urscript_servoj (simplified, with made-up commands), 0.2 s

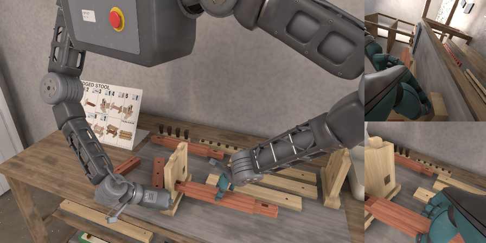R joints 6 73 -94 115 -53 -28 123, 102 -237 120, -22 24 -94, 93 34 -13, 26, tips 15 26 124, 24 66 125, 6 67 125, -10 42 56. L joints -27 4 -79 61 -102 -56 64, -3 -97 59, 61 17 -77, -41 91 -12, 0, tips 10 -41 124, 17 -47 124, 6 -45 63, -10 -43 56. Torso joints 625. Base. Camera -436 -517 721, 68 55 -49, 63 -78 0
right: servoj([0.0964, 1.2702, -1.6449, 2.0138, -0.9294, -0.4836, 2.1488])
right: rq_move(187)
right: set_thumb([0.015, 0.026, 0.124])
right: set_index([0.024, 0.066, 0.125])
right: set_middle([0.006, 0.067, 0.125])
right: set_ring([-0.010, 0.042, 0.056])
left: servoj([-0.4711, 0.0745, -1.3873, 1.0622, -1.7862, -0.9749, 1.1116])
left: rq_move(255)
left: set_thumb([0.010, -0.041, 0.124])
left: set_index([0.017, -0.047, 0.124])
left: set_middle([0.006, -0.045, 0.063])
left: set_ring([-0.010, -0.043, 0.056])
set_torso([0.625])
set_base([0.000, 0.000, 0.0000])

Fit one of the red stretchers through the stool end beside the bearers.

right: servoj([0.1284, 1.2322, -1.6995, 2.0316, -0.8821, -0.5377, 2.0961])
right: rq_move(225)
right: set_thumb([0.016, 0.041, 0.120])
right: set_index([0.023, 0.058, 0.123])
right: set_middle([0.005, 0.059, 0.122])
right: set_ring([-0.010, 0.042, 0.057])
left: servoj([-0.4670, 0.0727, -1.3857, 1.0500, -1.7833, -0.9711, 1.1170])
left: set_thumb([0.016, -0.056, 0.119])
left: set_index([0.020, -0.034, 0.119])
left: set_ring([-0.010, -0.043, 0.057])
set_base([0.000, 0.000, -0.0001])
